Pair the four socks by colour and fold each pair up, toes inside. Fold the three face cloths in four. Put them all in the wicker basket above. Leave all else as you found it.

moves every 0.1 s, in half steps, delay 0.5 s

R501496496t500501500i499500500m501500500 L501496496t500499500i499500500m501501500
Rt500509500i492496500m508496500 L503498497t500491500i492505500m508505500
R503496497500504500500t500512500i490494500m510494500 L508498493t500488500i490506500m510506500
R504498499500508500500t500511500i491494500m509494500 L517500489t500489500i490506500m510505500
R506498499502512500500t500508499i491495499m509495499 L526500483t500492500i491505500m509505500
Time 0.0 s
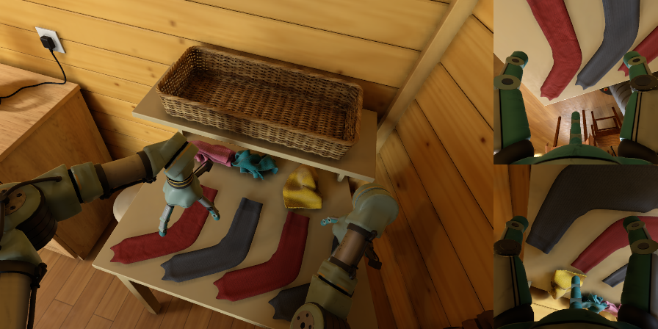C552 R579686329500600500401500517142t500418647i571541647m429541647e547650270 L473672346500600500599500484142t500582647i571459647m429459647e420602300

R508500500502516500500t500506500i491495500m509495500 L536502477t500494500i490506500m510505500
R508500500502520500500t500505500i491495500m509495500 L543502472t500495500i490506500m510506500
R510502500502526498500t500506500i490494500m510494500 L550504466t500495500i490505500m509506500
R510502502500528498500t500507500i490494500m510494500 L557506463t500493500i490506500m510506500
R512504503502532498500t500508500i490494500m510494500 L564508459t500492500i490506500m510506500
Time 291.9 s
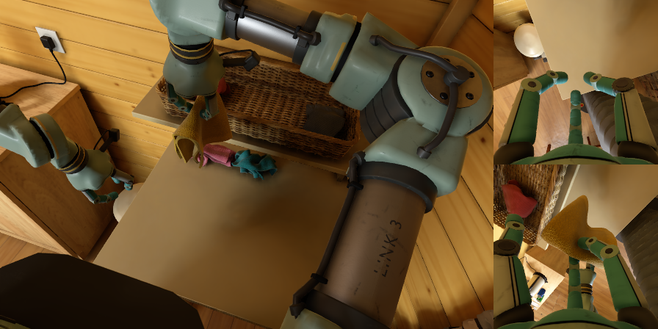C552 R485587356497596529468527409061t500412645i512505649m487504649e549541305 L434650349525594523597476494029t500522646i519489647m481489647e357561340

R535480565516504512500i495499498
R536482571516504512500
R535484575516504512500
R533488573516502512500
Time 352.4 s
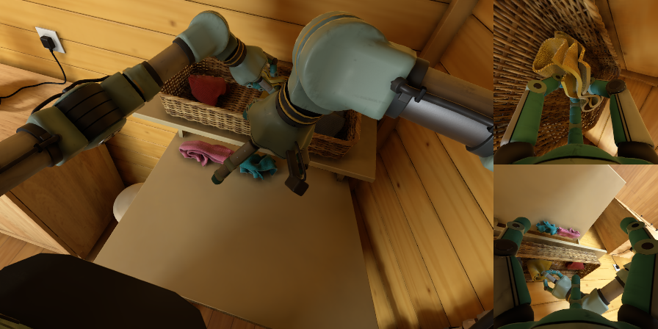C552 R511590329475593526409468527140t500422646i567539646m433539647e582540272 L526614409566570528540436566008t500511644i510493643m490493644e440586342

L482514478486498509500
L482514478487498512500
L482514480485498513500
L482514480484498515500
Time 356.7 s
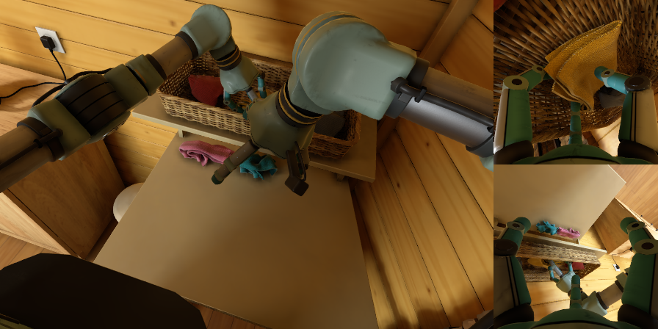C552 R511590329475593526409468527140t500422646i567539646m433539647e582540272 L516623399546588507547469583065t500540647i535480646m465480646e443581342

L476494497
L468494497
L464492498
L462492498
L464490498
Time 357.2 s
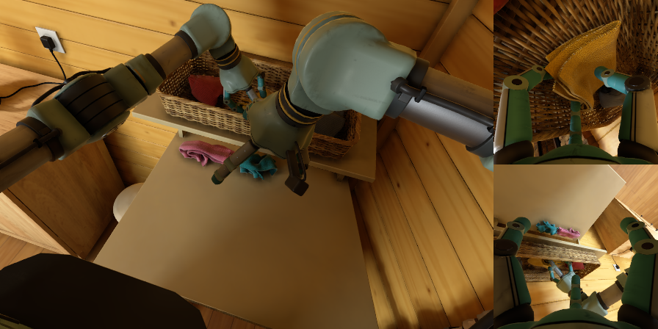C552 R511590329475593526409468527140t500422646i567539646m433539647e582540272 L515622399546588507547469583065t500540647i535480646m465480646e442581342

L465486499
L468478495
L471468494
L473454492
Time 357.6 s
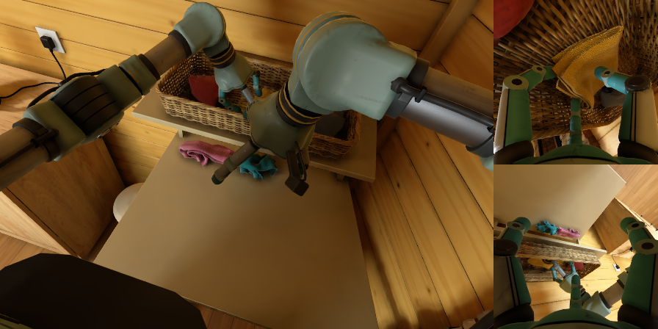C552 R511590329475593526409468527140t500422646i567539646m433539647e582540272 L512622400546588507546469583065t500540647i535480646m465480646e438584343

L475444491
L477444491e486472509
L484452490e490474506
Le495480503
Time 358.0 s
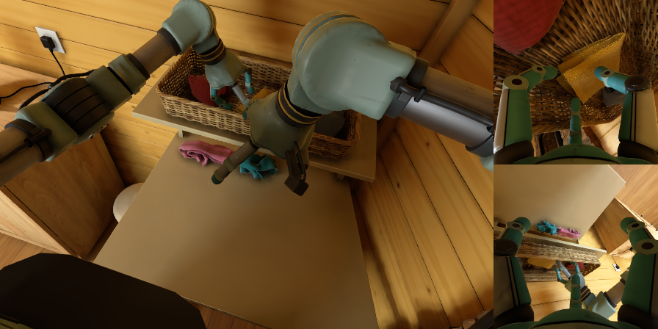C552 R511590329475593526409468527140t500422646i567539646m433539647e582540272 L506620400546588507547469583065t500540647i535480646m465480646e433586345

L493482494500500500500
hold
hold
hold
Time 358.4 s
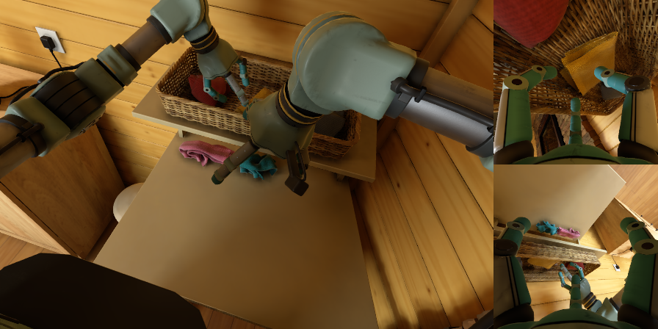C552 R511590329475593526409468527140t500422646i567539646m433539647e582540272 L503613399546588507547469583065t500540647i535480646m465480646e429584346

hold
hold
L497498497
L498498498
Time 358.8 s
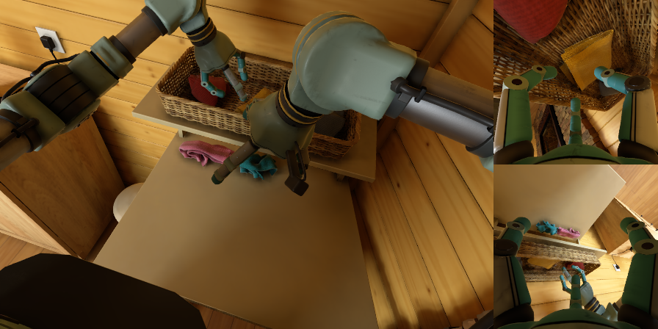C552 R511590329475593526409468527140t500422646i567539646m433539647e582540272 L502609399546588507547469583065t500540647i535480646m465480646e428582347

hold
hold
L497496497
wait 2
L491484494
L488470491
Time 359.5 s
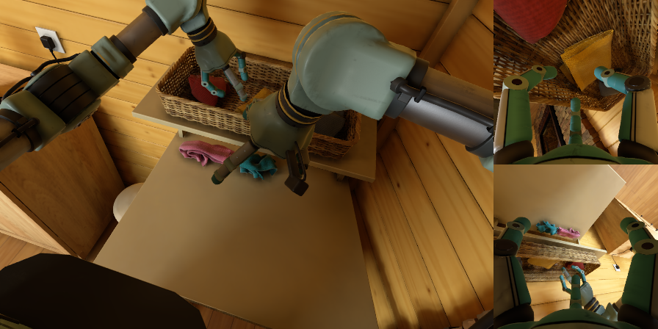C552 R511590329475593526409468527140t500422646i567539646m433539647e582540272 L502609399546588507547469583065t500540647i535480646m465480646e428581347

L480450488
L473438484
L465436480
L460444477
L456462468502500500500
L447480460504500501500
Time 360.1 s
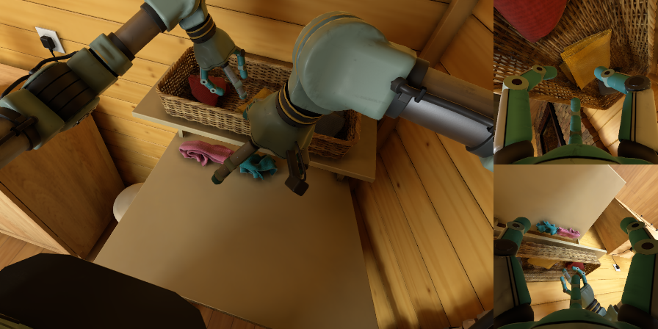C552 R511590329475593526409468527140t500422646i567539646m433539647e582540272 L501607399546588507547469583065t500540647i535480646m465480646e428581347

L436490445508500502500
L426494435511500504500
L416496423513500505500
L411498417515500505500
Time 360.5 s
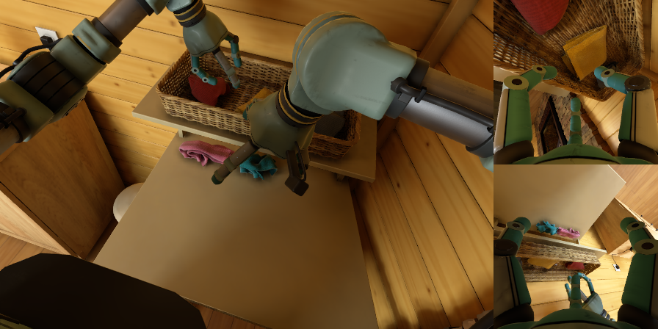C552 R511590329475593526409468527140t500422646i567539646m433539647e582540272 L496597396546588507546469583065t500540647i535480646m465480646e423577349

L412498416517500506500
L415500418519500508500
L419510421520498511500
L420522425522498513500
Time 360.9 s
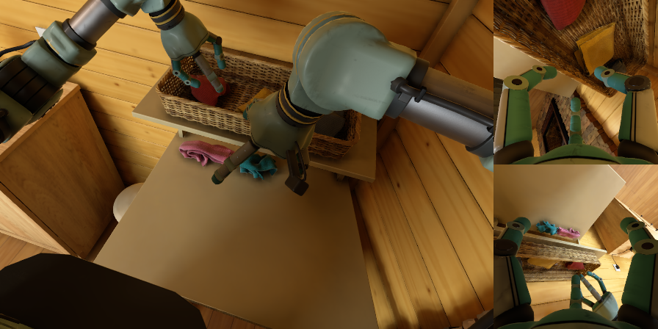C552 R511590330475593526409468527140t500422646i567539646m433539647e582540272 L486596388545588512547465581065t500540647i535480646m465480646e411581351

L421538428523498515500e426512484
L425550433525498518500e436518482
L437550441521498515500
L452542455518498512500
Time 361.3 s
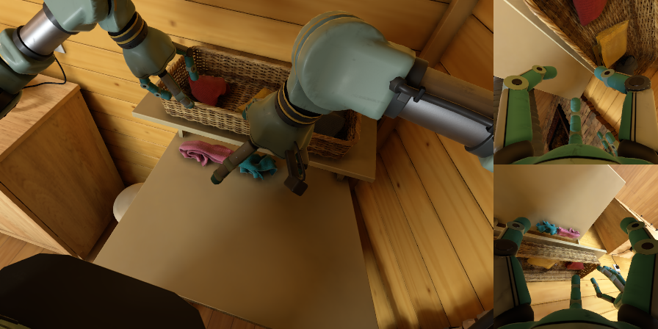C552 R511590329475593526409468527140t500422646i567539646m433539647e582540272 L472596375542588522548458577065t500540647i535480646m465480646e393583350

L471524471
hold
hold
hold
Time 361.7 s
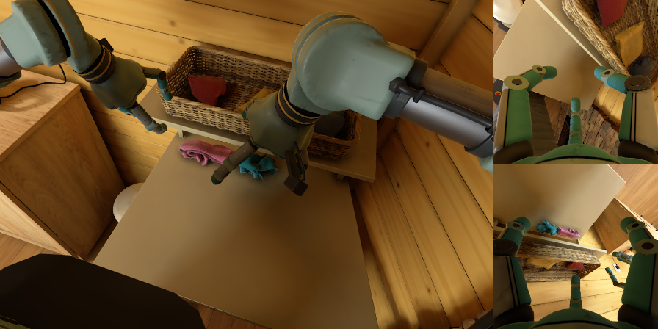C552 R511590329475593526409468527140t500422646i567539646m433539647e582540272 L459602364534587535550452572065t500540647i535480646m465480646e379583348

L500498498
hold
R499500496 L498500498
R498510498e497514505 L498510498e504516501
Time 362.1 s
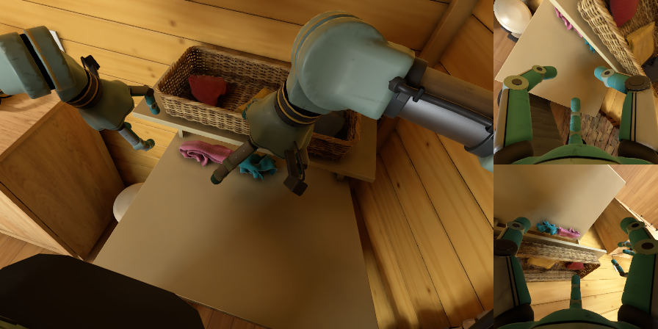C552 R511590329475593526409468527140t500422646i567539646m433539647e582540272 L454607359530586541552449569065t500540647i535480646m465480646e374585346

R498524498e497528505 L498522498e504530501
R498540498e497544505 L498540498e504546501
R498554498e499558506 L500554498e504560501
R498562498e499564506 L500564498e502568498
R498560498e499564506 L498562498e502566498
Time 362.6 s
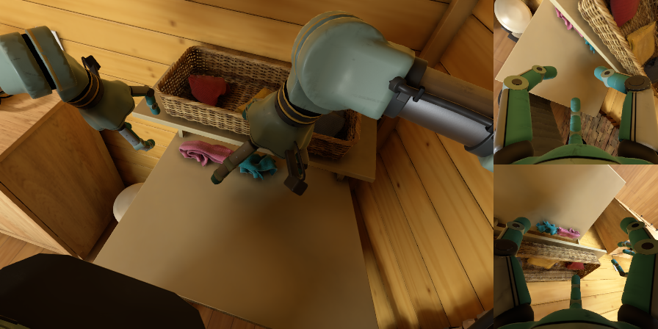C552 R511590330475593526409468527140t500422646i567539646m433539647e582540272 L455607359530586540552450569065t500540647i535480646m465480646e374585346

R498554498e499560504 L499554496e502562500
R499554496e499558504 L498552498e504560501
R499550496e497556503 L498550498e504558501
R498554498e499558506 L498554498e504560501
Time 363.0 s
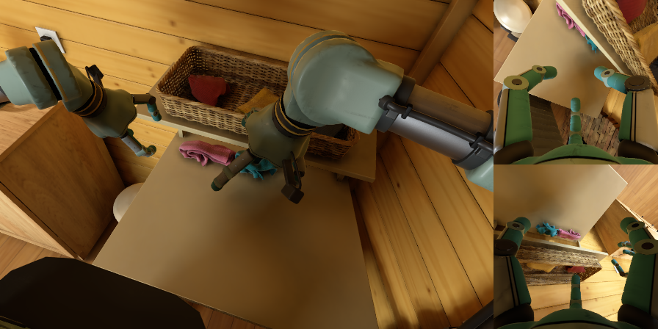C552 R511596329475593526409468527140t500422646i567539646m433539647e582546272 L454613359530586540552450569065t500540647i535480646m465480646e374591346

R498552498e499558506 L498552498e504558501
R498552498e499556506 L498550498e504556501
R498548498e497554503 L498546498e504554501
R500550498e497556503 L498550498e504556501
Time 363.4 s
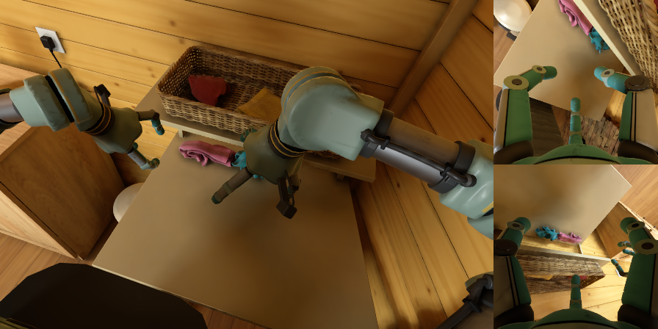C552 R511606330475593526409468527140t500422646i567539646m433539647e582556272 L455623359530586540552450569065t500540647i535480646m465480646e374601345

R500552498e497558503 L500552498e504558501
R498548498e497556503 L500550498e504556501
R498538498e495548503 L500538498e505546503
R498522498e498532502 L498522498
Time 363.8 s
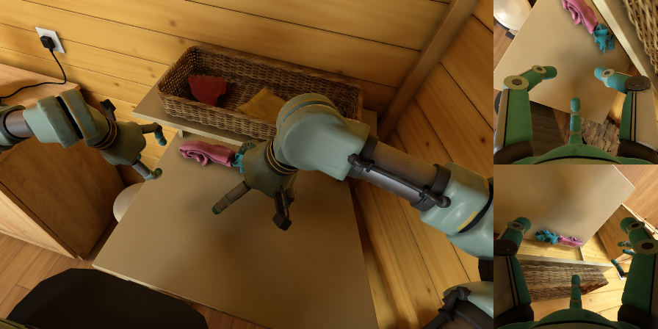C552 R511616329475593526409468527140t500422646i567539646m433539647e582565272 L454633359530586540552450569065t500540647i535480646m465480646e374611345

Re497516503
hold
hold
hold
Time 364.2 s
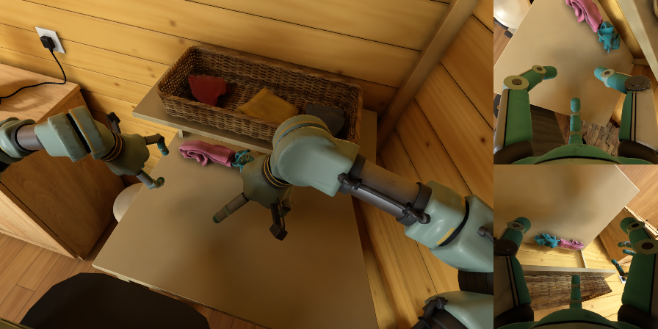C552 R511625329475593526409468527140t500422646i567539646m433539647e582574272 L455641359530586540552450569065t500540647i535480646m465480646e374619346

hold
hold
R502506500500498498500t500506500i494497500m505497500
R503514505503496497500t500512500i489494500m510494500
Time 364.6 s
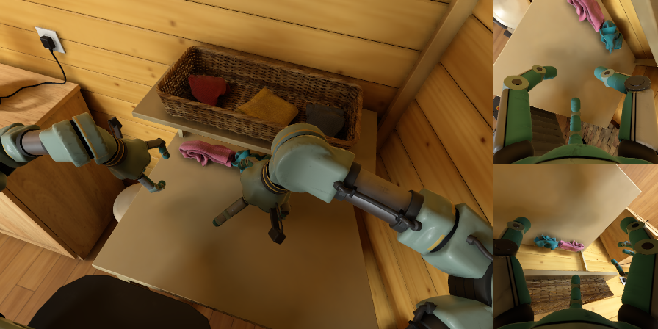C552 R511627330475593526409468527140t500422646i567539646m433539647e582577272 L454644360530586540552450569065t500540647i535480646m465480646e374622346

R506530510507494495500t500511500i489494500m510494500
R511544517511490494500t500508500i490494500m510494500
R515560524514488493500t500505500i489494500m510494500
R518570529516486493500t500505500i489494500m510494500
R520580533518484492500t500506500i489494500m510494500
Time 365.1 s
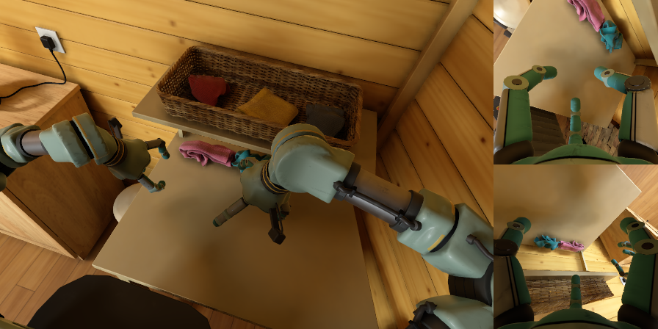C552 R511628330475593526409468527137t500423647i566538646m434538647e582577272 L454644360530586540552450569065t500540647i535480646m465480646e374623346

R521584537521484490500t500507500i489494500m510494500
R522586540521482490500t500508500i490494500m510494500
R522586542521484490500t500509500i490494500m510494500
R521580543521484490500t500509500i490494500m510494500
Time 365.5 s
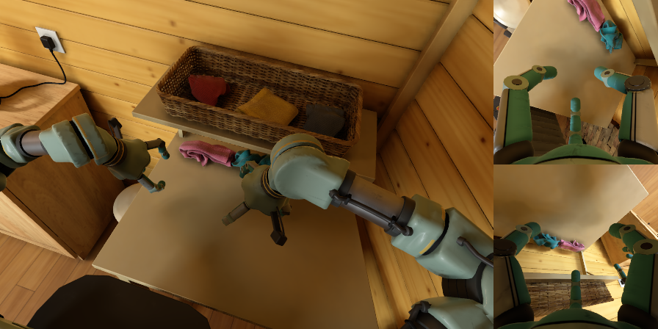C552 R513634332477593529407470521107t500436647i552530647m447531647e583583273 L454644359530586540552450569065t500540647i535480646m465480646e374623346

R519574543521486490500t500509500i490494500m511494500
R519568545518486492500t500512500i490494500m511494500
R519564547516486491500t500512500i494497500m510494500
R519562555516486491500t500512500i496497500m505497500
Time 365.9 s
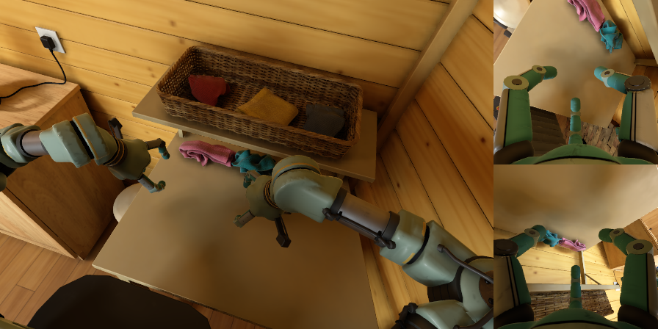C552 R516648339478590537404473509083t500444647i539523647m459523647e585594274 L454644359530586540552450569065t500540647i535480646m465480646e374623346

R519560561518486492500t500512500i497498500m504498500
R520562568518488492500t500503499i496497499m505497498
R523562573518488492500t500513495i481489491m519489491
R523562574518486492500t500503500i499499500m501499500
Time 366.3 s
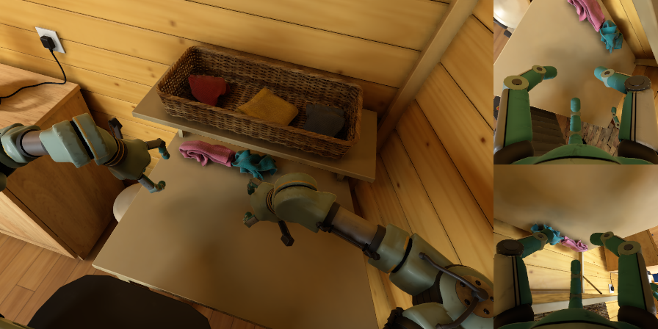C552 R520660346479587544403477499060t500454647i529517647m470517647e586606275 L455645359530586540552450569065t500540647i535480646m465480646e374623346

R524562577518486492500t500512497i489494495m511494495
R522560578518486492500t500497502i509505504m491506504
R522558578518488492500t500498502m492505503
R520554576518488492500
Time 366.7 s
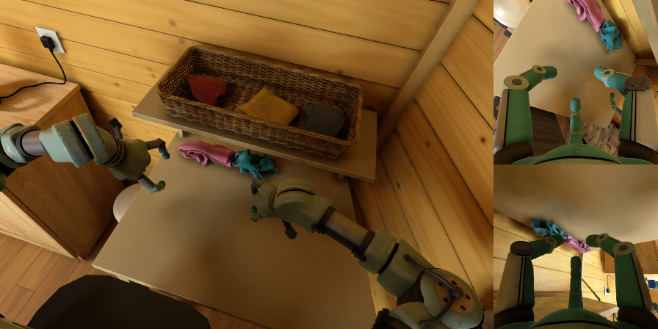C552 R523671357479584551402483488038t500470647i522513646m478512647e584615276 L454645359530586540552450569065t500540647i535480646m465480646e374623346

R521550572516490493500
R518546567516490493500
R518540561513492495500
R515534552511492494500
